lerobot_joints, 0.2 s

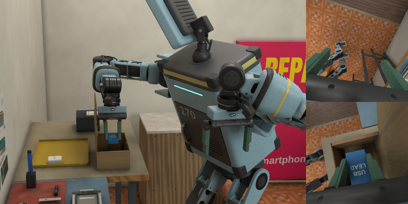R joints 116 61 -94 135 84 -61 10, 395 -155 112, 19 41 -89, 91 -41 0, 39. L joints 148 84 -96 125 -70 111 -66, 334 400 252, -1 0 -100, 94 -35 -1, 110. Torso joints 433. Base. Camera 1110 1173 693, -54 -80 -28, -83 56 2
{"right_j1.pos": 115.6, "right_j2.pos": 60.7, "right_j3.pos": -94.1, "right_j4.pos": 135.2, "right_j5.pos": 84.0, "right_j6.pos": -61.1, "right_j7.pos": 10.2, "right_grip.pos": 35, "left_j1.pos": 148.4, "left_j2.pos": 83.5, "left_j3.pos": -96.3, "left_j4.pos": 124.5, "left_j5.pos": -69.5, "left_j6.pos": 110.8, "left_j7.pos": -66.0, "left_grip.pos": 100, "t1.pos": 432.7, "forward.pos": 0.0, "left.pos": 0.0, "turn_left.pos": 0.0}

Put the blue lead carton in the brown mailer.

{"right_j1.pos": 113.7, "right_j2.pos": 60.8, "right_j3.pos": -95.0, "right_j4.pos": 135.1, "right_j5.pos": 81.6, "right_j6.pos": -60.0, "right_j7.pos": 10.3, "right_grip.pos": 26, "left_j1.pos": 148.3, "left_j2.pos": 83.5, "left_j3.pos": -96.3, "left_j4.pos": 124.5, "left_j5.pos": -69.5, "left_j6.pos": 110.8, "left_j7.pos": -65.9, "left_grip.pos": 100, "t1.pos": 432.7, "forward.pos": 0.0, "left.pos": 0.1, "turn_left.pos": 0.0}
